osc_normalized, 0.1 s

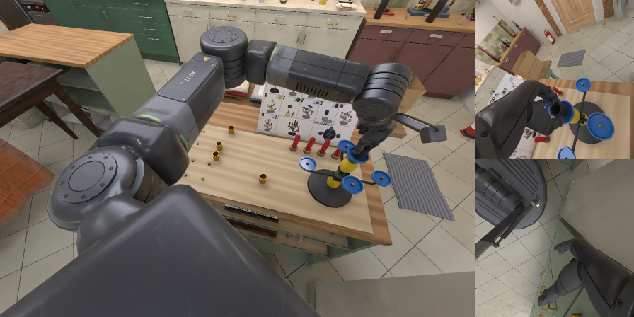R 38 -296 735, -86 -17 -48, 50 -9 -86, 96, tips 15 -12 123, 24 105 124, 6 106 125, -10 40 66, -21 39 60. L 514 21 1077, -1 0 -100, -96 28 1, 24, tips 16 -28 124, 23 -68 125, 6 -65 124, -9 -40 58, -21 -39 53. Base. Head 44 53. Camera 45 51 1452, 43 42 -80, 69 -72 0

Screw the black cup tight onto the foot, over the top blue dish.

[0.000, 0.000, 0.000, 0.000, 0.000, 0.000, -1.00, 0.000, 0.000, 0.000, 0.000, 0.000, 0.000, 0.000, 0.000, 0.000, 0.000, 0.000, 0.000, 0.000, 0.000, 0.000, 0.003, 0.001, 0.000, -0.005, 0.006, -0.247, 0.81, -0.005, 0.012, 0.006, 0.000, -0.002, 0.007, 0.000, 0.000, 0.000, 0.000, 0.000, 0.000, 0.000, 0.000, 0.000, 0.000, 0.000, 0.000, 0.000, 0.000]
